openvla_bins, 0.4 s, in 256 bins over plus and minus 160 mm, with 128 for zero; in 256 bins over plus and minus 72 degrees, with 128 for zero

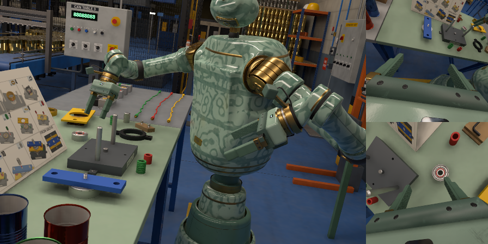R -323 -33 1393, -35 93 -14, -76 -20 61, 80. L 119 51 879, -83 41 38, 24 -35 91, 110. Base. Camera 470, 13 -96 -25

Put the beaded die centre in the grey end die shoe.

94 149 138 138 144 128 185 128 128 128 128 128 128 255 128 128 128
